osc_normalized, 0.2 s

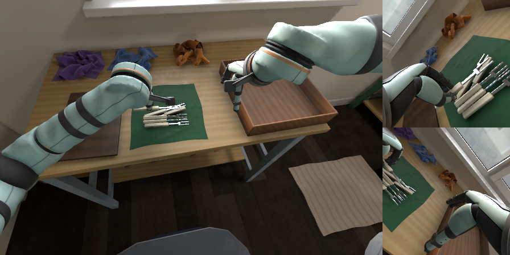R 488 -188 170, 0 0 -100, 100 0 0, 81, tips 13 -10 103, 18 89 104, 3 90 105. L 561 29 69, 0 0 -100, -100 3 0, 8, tips 13 -27 104, 18 -47 106, 4 -49 105. Base. Camera 201 -17 488, 52 -14 -84, -18 -98 5

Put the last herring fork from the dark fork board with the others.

[0.000, 0.000, 0.000, 0.000, 0.000, 0.000, -1.00, 0.000, 0.000, 0.000, 0.000, 0.000, 0.000, 0.000, 0.000, 0.000, -0.037, -0.083, -0.053, 0.000, 0.000, 0.000, 1.00, 0.000, 0.000, 0.000, 0.000, 0.000, 0.000, 0.000, 0.000, 0.000, 0.000, 0.000, 0.000]
